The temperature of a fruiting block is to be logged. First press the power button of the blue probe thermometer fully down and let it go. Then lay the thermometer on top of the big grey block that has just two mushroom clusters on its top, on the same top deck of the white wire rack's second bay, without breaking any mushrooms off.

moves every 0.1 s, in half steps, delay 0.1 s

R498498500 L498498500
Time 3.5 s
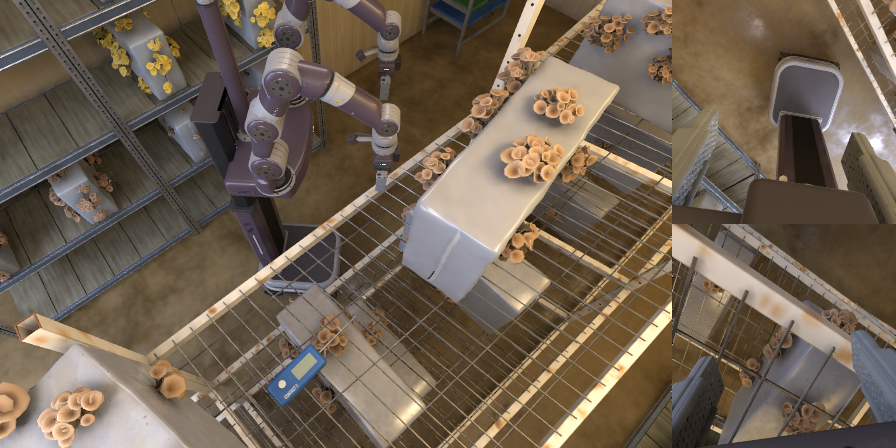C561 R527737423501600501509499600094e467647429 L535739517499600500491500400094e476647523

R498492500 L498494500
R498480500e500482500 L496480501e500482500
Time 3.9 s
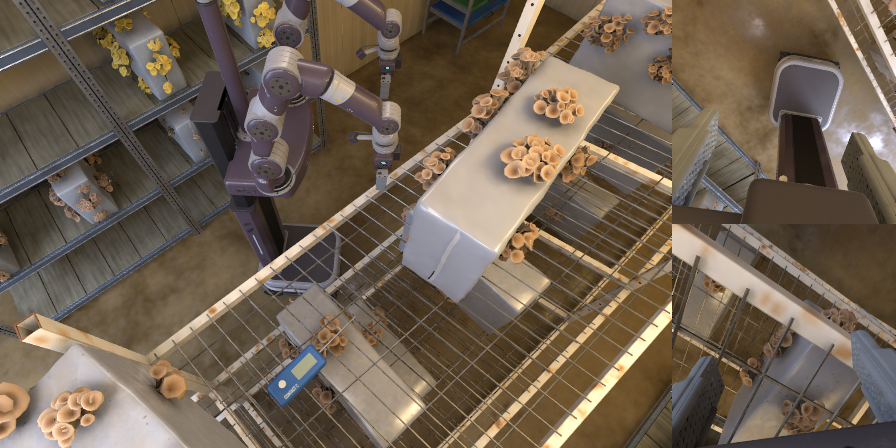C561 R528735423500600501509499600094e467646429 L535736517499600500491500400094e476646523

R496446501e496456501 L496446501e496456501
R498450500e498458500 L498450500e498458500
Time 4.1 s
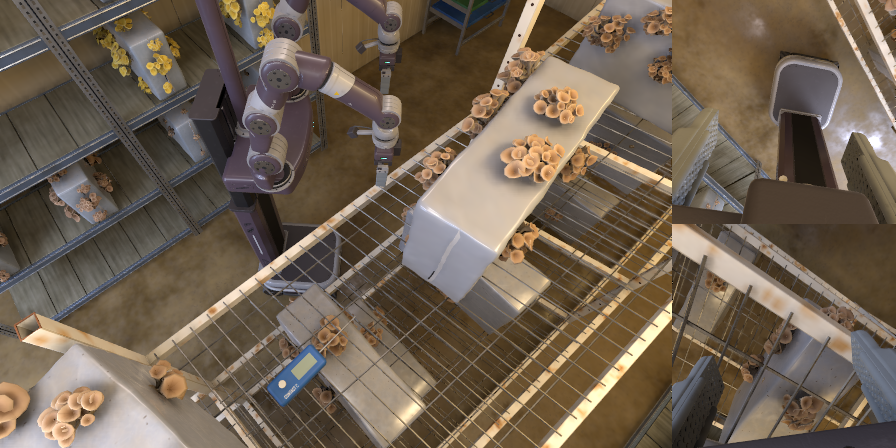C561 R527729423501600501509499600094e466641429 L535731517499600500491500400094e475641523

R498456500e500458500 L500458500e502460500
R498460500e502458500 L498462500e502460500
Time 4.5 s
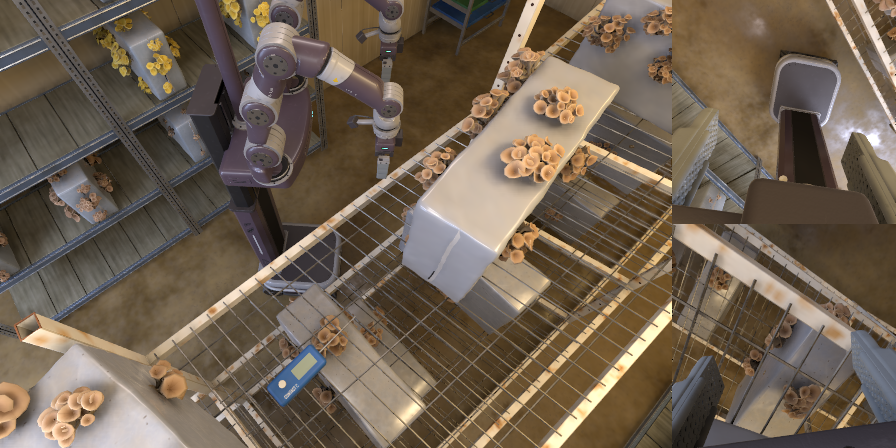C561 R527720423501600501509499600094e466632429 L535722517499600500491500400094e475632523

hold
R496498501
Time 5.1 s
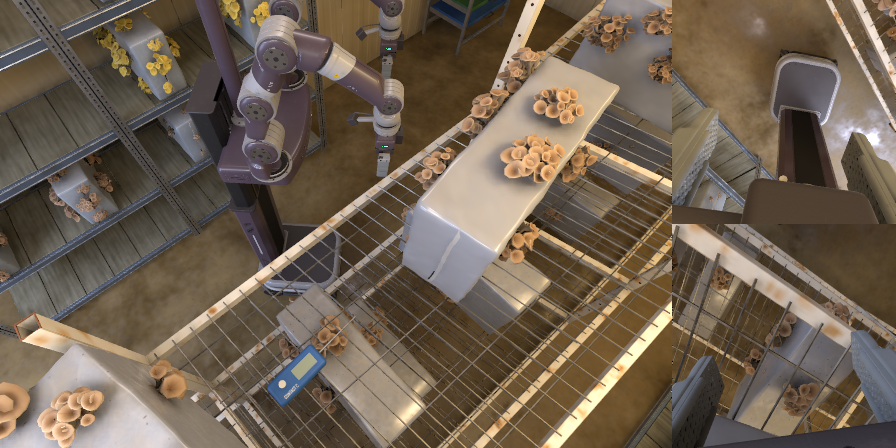C561 R527719423500600501509499600092e467629429 L535721517499600500491500400094e476628523

R479526452494490499460
R468532430490486501460 L498498498
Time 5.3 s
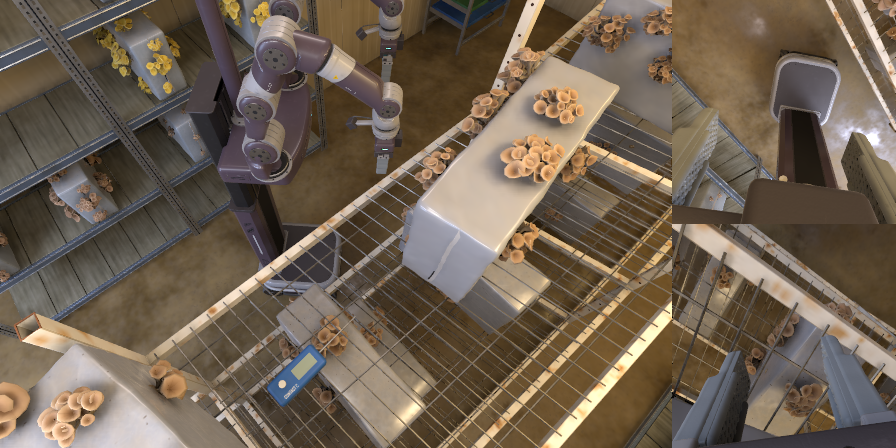C561 R526721420501600500507500600052e467629428 L535721517499600500491500400094e476628523

R464532416488482504462
R458530403489480508500
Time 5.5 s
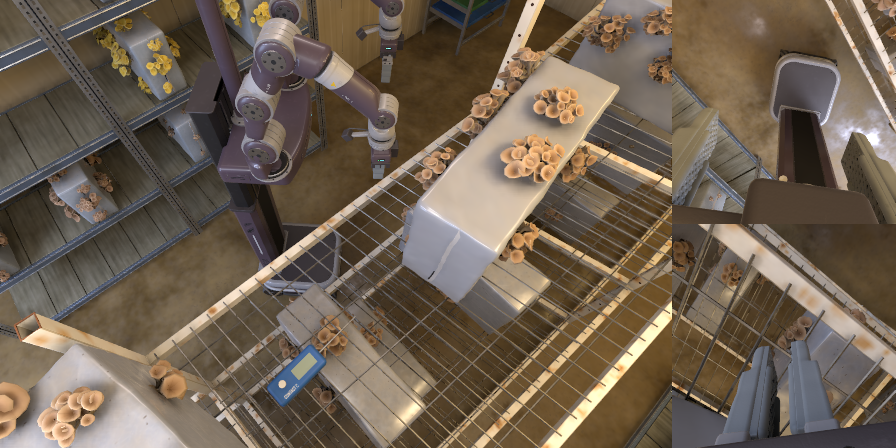C561 R523724412500600496501504600000e467629427 L535721517499600500491500400094e476628523

R453528396488478512500
R452522392488478514500
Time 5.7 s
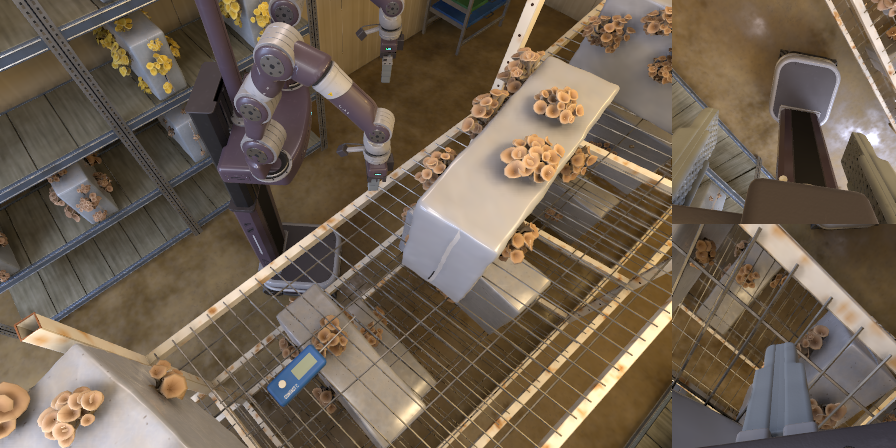C561 R519728402498600493494507600000e467629424 L535721517499600500491500400094e476628523

R452516390488478516500
R452510390486478518500
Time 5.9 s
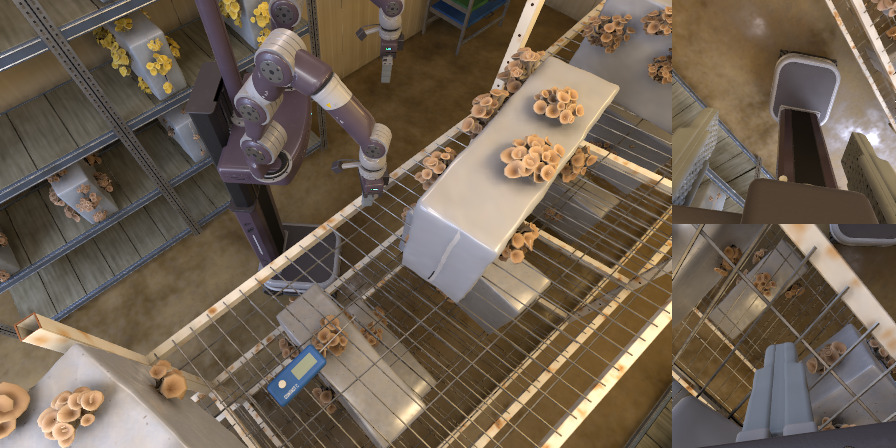C561 R514730391494599489486510598000e468630421 L535721517499600500491500400094e476628523

R450508390487476520500
R450506388487476522500
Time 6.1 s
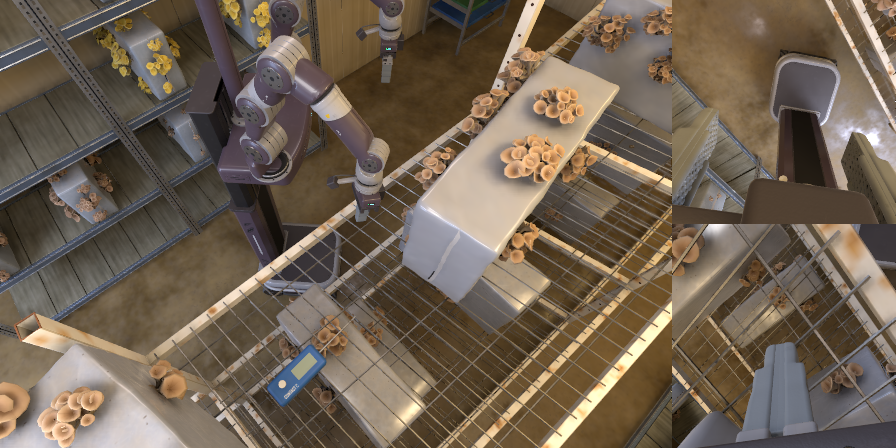C561 R509731379488598484477513596000e470631417 L535721517499600500491500400094e476628523

R450504388489478522500
R452502388489478520500
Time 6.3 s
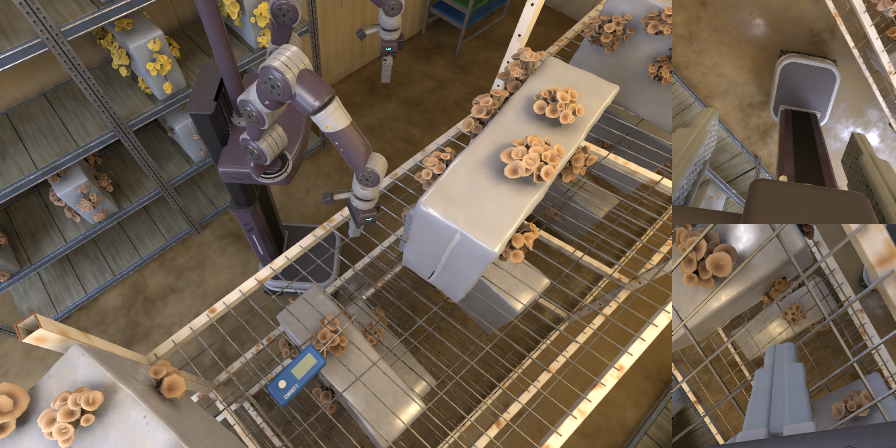C561 R504732367482596480468514594000e471633412 L535720517499600500491500400094e476628523

R452500388489478520500
R450498388489478522500
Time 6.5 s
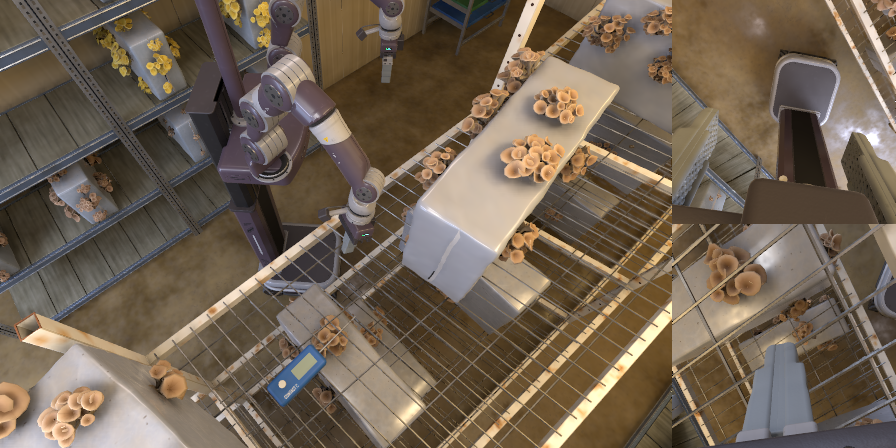C561 R499733356478594475460514590000e472635407 L535720517499600500491500400094e476628523

R450498388489476522500
R450498388489476522500
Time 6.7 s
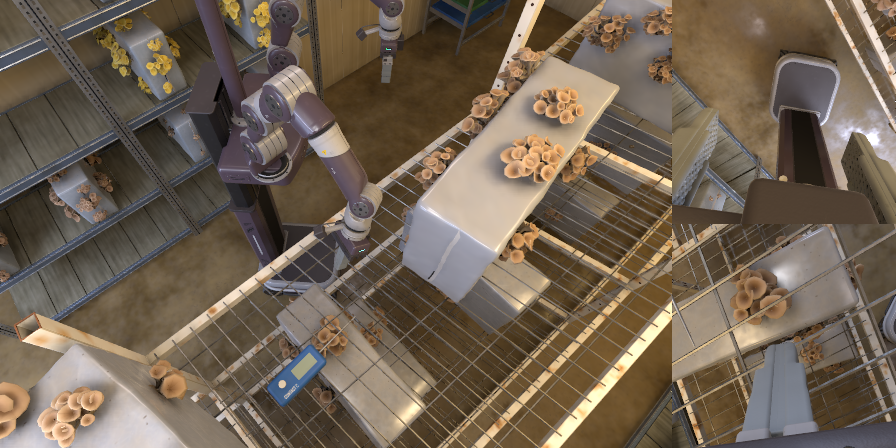C561 R494733344472592471452513587000e473637402 L535720517499600500491500400094e476628523

R450496390489478522500
R450496390489478522500
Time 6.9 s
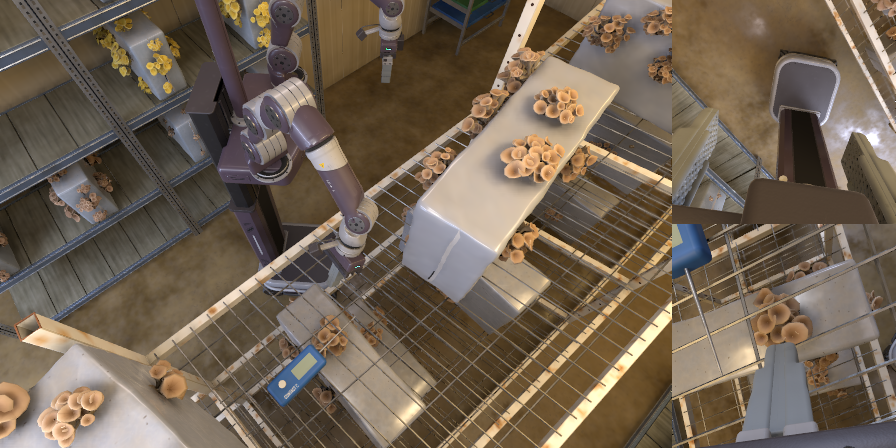C561 R489733333468588466444512582000e473640397 L535720517499600500491500400094e476628523

R450494390489478522500
R450494390489478522500
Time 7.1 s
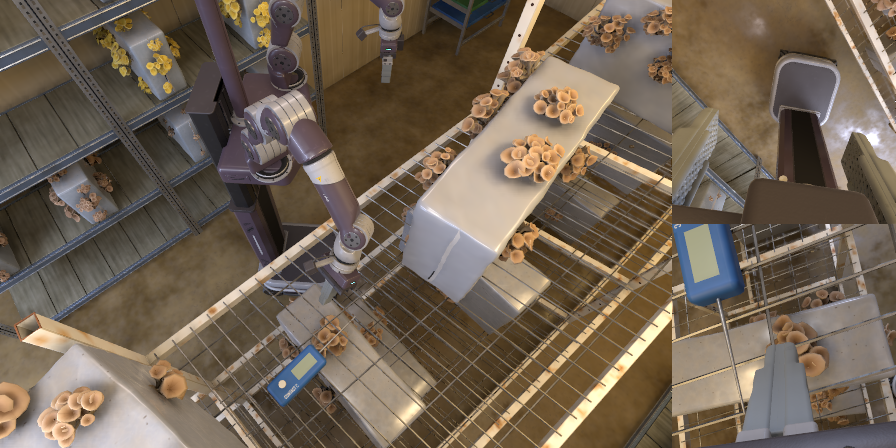C561 R484733321464585461437509577000e473643391 L535720517499600500491500400094e476628523

R450494392489478522500
R454494401491478519500
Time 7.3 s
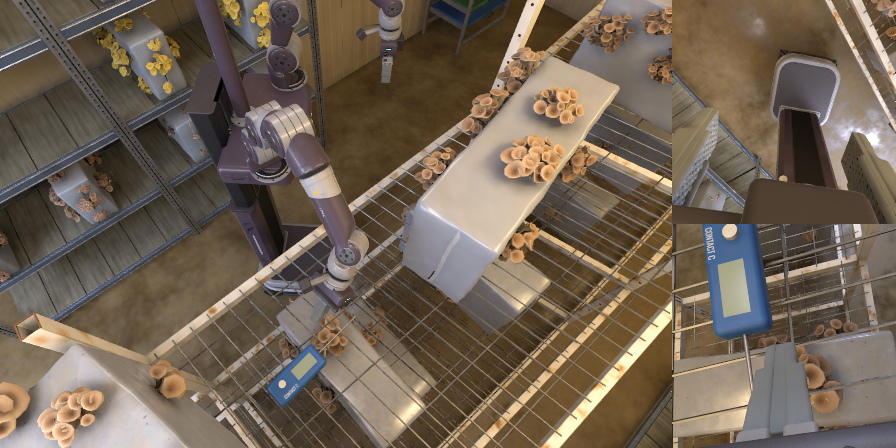C561 R479732310461581456431506572000e472646386 L535720517499600500491500400094e476628523

R459494413490480518500
R466494430492484513500
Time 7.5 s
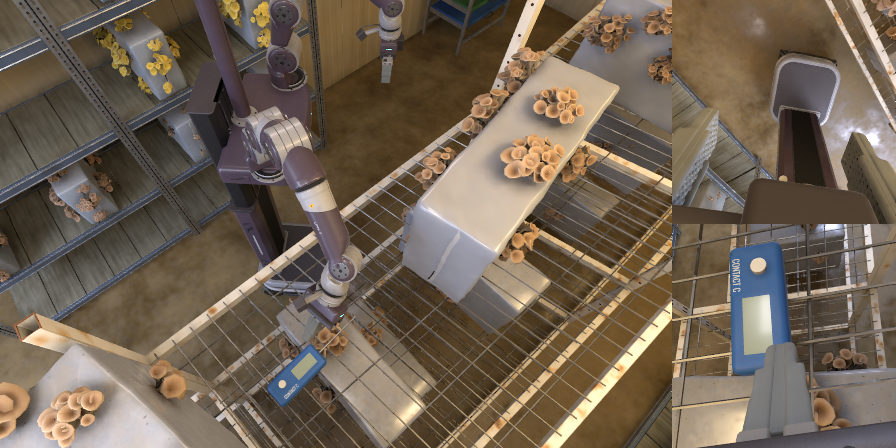C561 R474732300459577451425503567000e471650381 L535720517499600500491500400094e476628523

R472494445493488511500
R484494470495492507500
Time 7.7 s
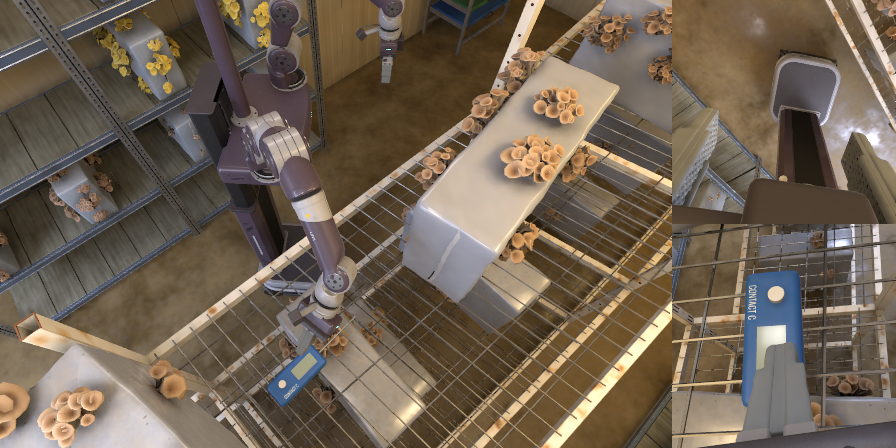C561 R471732293458574447422501563000e470653377 L535720517499600500491500400094e476628523

hold
hold
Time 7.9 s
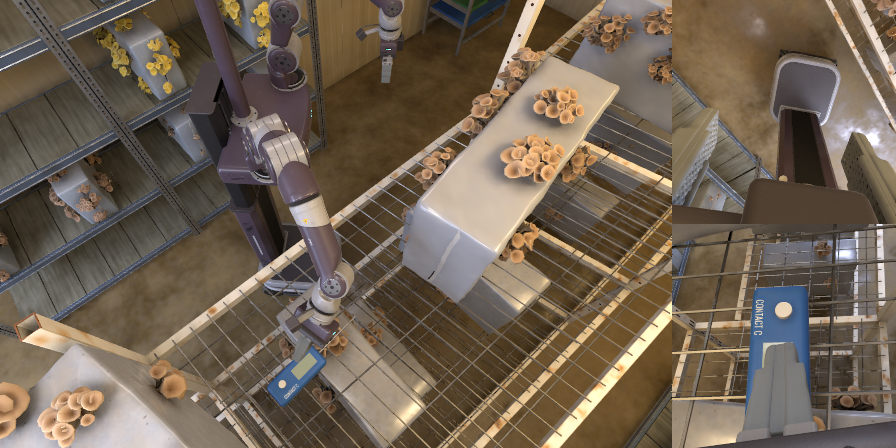C561 R470732290458573446421500561000e470654375 L535720517499600500491500400094e476628523

hold
hold
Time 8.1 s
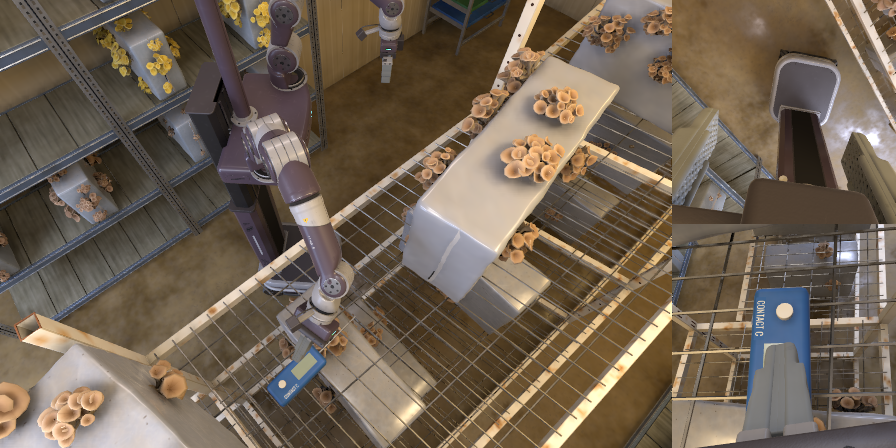C561 R470731290458572445421500561000e470654375 L535720517499600500491500400094e476628523

R498498500
R488502488
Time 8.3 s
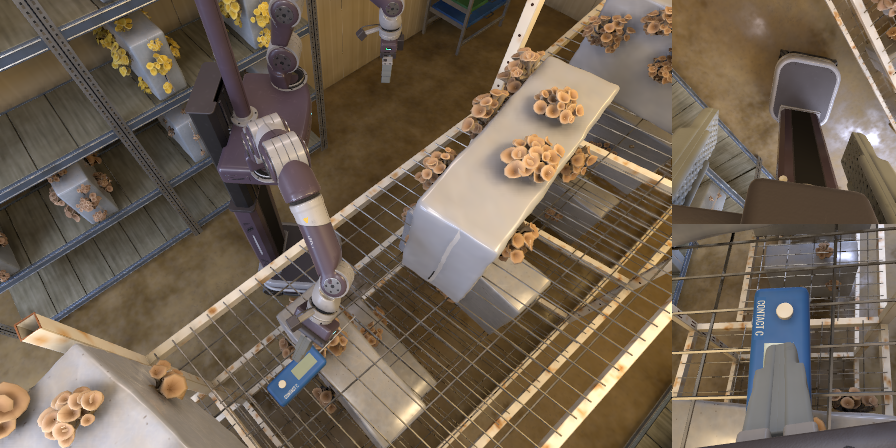C561 R470731290458572445421500561000e470654375 L535720517499600500491500400094e476628523

R469506466498502500500
R455514450
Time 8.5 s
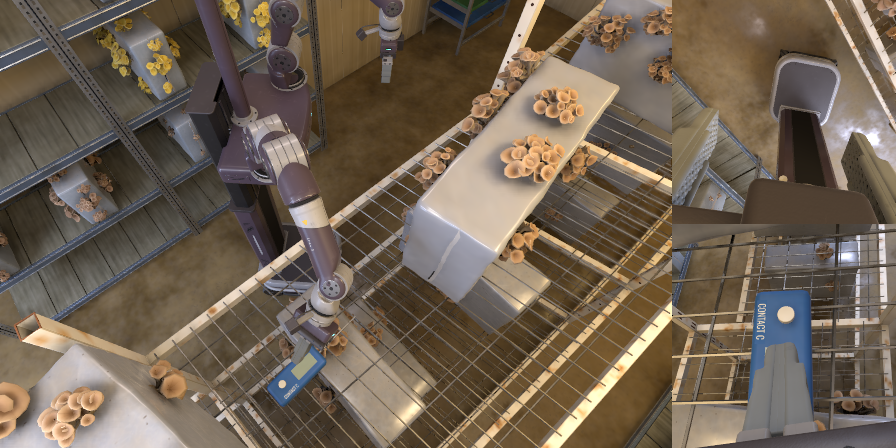C561 R468732288458572445421500561000e470655375 L535720517499600500491500400094e476628523

R450520446500502500500
R457526454500502500500
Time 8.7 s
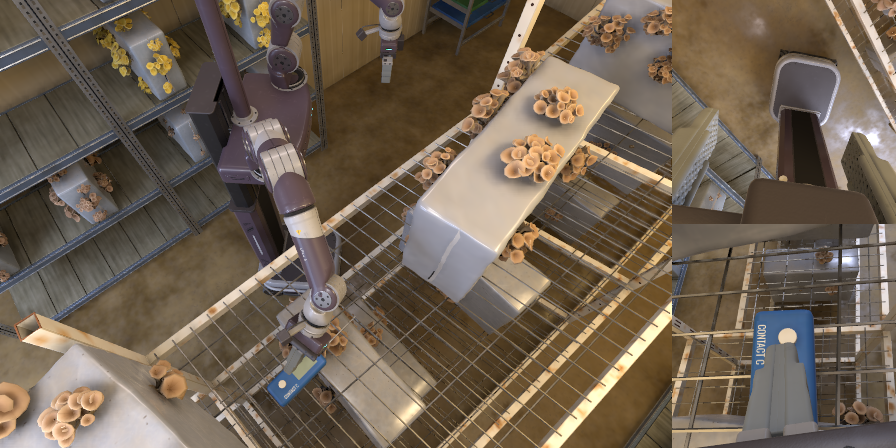C561 R463734282457572445421500562000e468658371 L535720517499600500491500400094e476628523

R467532466498502500500
R481532482
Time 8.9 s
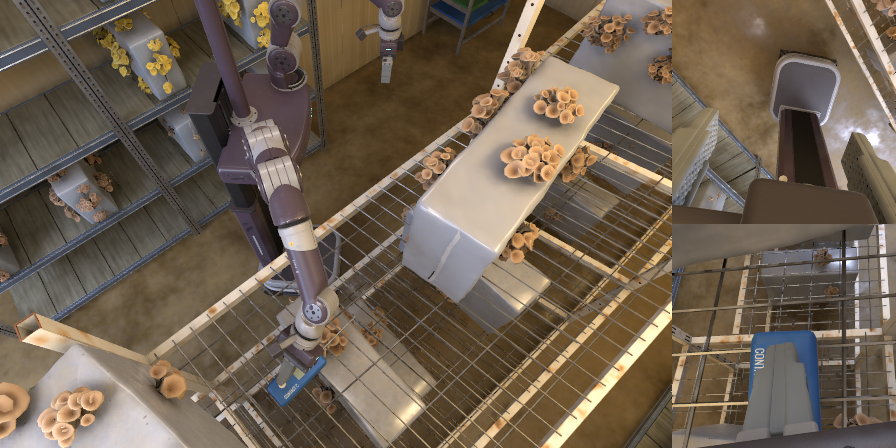C561 R459737277457572446422500562000e466662367 L535720516499600500491500400094e476628523

R491528495
R498522502
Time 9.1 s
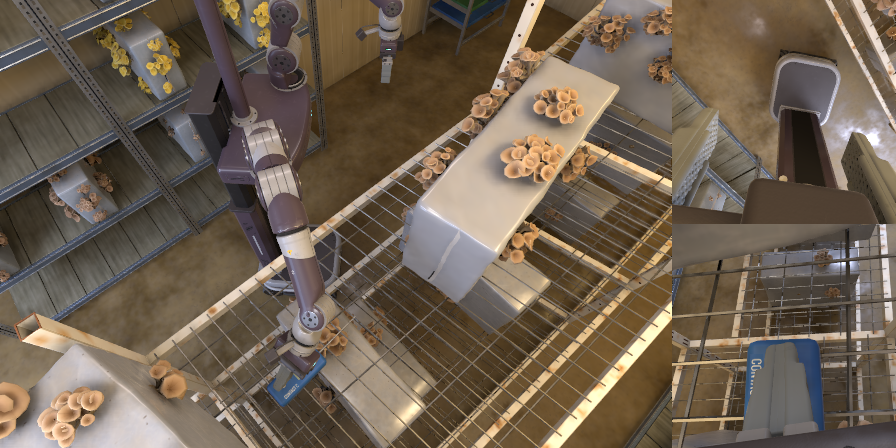C561 R458741275456572446422500563000e465666365 L535720517499600500491500400094e476628523

R499522504
R499520504
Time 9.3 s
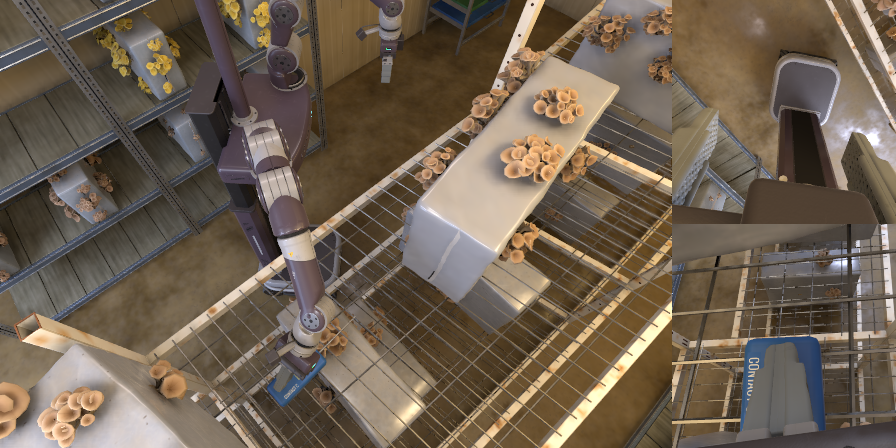C561 R458743275456571445422500563000e465667364 L535720517499600500491500400094e476628523

hold
hold
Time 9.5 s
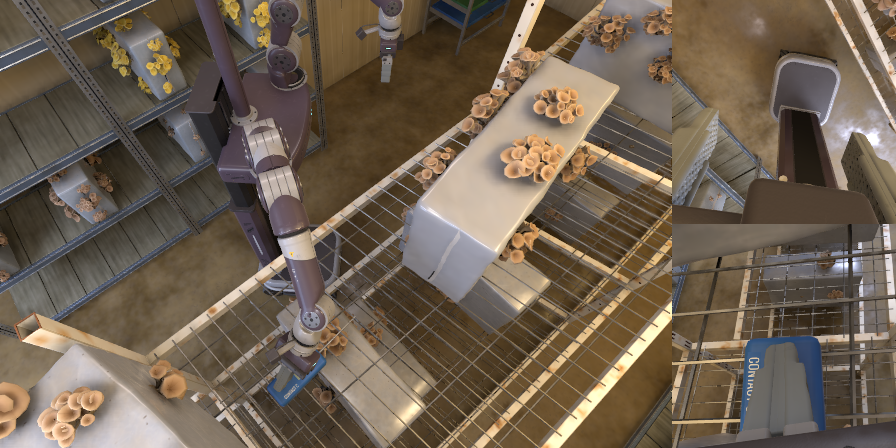C561 R458743275456571444422501562000e466668364 L535720517499600500491500400094e476628523

hold
hold
